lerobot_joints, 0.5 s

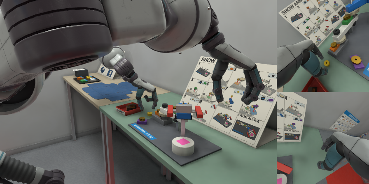R joints -17 118 61 108 72 -77 70, 772 -386 254, -2 -4 -100, 91 -41 0, 54, tips 21 21 153, 30 95 155, 5 95 155. L joints 145 54 -122 130 47 -58 82, 669 153 46, 3 -1 -100, -99 17 -3, 24, tips 21 -27 153, 22 -90 154, 9 -54 93. Torso joints 283. Base. Camera 332 -915 458, 25 93 -28, 96 -26 -2
{"right_j1.pos": -16.8, "right_j2.pos": 118.2, "right_j3.pos": 61.1, "right_j4.pos": 108.2, "right_j5.pos": 71.8, "right_j6.pos": -77.5, "right_j7.pos": 69.8, "right_grip.pos": 45, "right_thumb_x.pos": 21.5, "right_thumb_y.pos": 21.1, "right_thumb_z.pos": 152.9, "right_index_x.pos": 29.7, "right_index_y.pos": 95.0, "right_index_z.pos": 154.6, "right_middle_x.pos": 5.5, "right_middle_y.pos": 95.4, "right_middle_z.pos": 154.6, "left_j1.pos": 144.8, "left_j2.pos": 54.2, "left_j3.pos": -121.8, "left_j4.pos": 129.5, "left_j5.pos": 46.9, "left_j6.pos": -57.7, "left_j7.pos": 81.7, "left_grip.pos": 20, "left_thumb_x.pos": 21.5, "left_thumb_y.pos": -27.3, "left_thumb_z.pos": 153.3, "left_index_x.pos": 22.4, "left_index_y.pos": -89.6, "left_index_z.pos": 154.5, "left_middle_x.pos": 8.7, "left_middle_y.pos": -54.2, "left_middle_z.pos": 92.8, "t1.pos": 282.8, "forward.pos": 0.0, "left.pos": 0.0, "turn_left.pos": 0.0}

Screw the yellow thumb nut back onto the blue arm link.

{"right_j1.pos": -17.3, "right_j2.pos": 118.0, "right_j3.pos": 61.9, "right_j4.pos": 108.4, "right_j5.pos": 71.6, "right_j6.pos": -77.9, "right_j7.pos": 69.7, "right_grip.pos": 45, "right_thumb_x.pos": 21.5, "right_thumb_y.pos": 20.7, "right_thumb_z.pos": 152.7, "right_index_x.pos": 29.7, "right_index_y.pos": 94.9, "right_index_z.pos": 154.7, "right_middle_x.pos": 6.0, "right_middle_y.pos": 94.8, "right_middle_z.pos": 154.6, "left_j1.pos": 141.0, "left_j2.pos": 52.5, "left_j3.pos": -121.6, "left_j4.pos": 127.5, "left_j5.pos": 43.4, "left_j6.pos": -57.0, "left_j7.pos": 83.6, "left_grip.pos": 16, "left_thumb_x.pos": 21.5, "left_thumb_y.pos": -32.3, "left_thumb_z.pos": 153.3, "left_index_x.pos": 22.4, "left_index_y.pos": -85.6, "left_index_z.pos": 154.5, "left_middle_x.pos": 8.6, "left_middle_y.pos": -54.3, "left_middle_z.pos": 93.2, "t1.pos": 283.1, "forward.pos": -0.1, "left.pos": 0.0, "turn_left.pos": 0.0}
